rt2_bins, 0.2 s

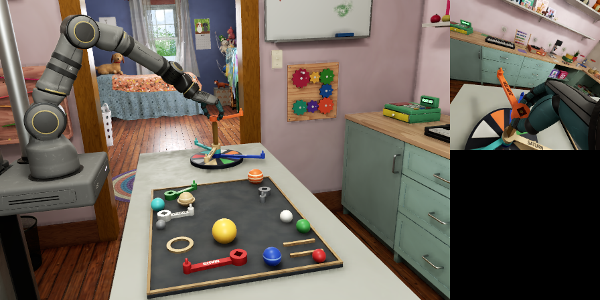R 558 210 172, 22 37 -90, 86 -51 0, 27, tips 13 19 104, 17 58 105, 3 59 105. Base. Camera 403 -1028 421, 14 95 -29, 99 -17 -5

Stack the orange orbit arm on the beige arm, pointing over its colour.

0 127 128 118 128 128 128 216 128 128 128 128 128 128 128 128 128 128 128 128
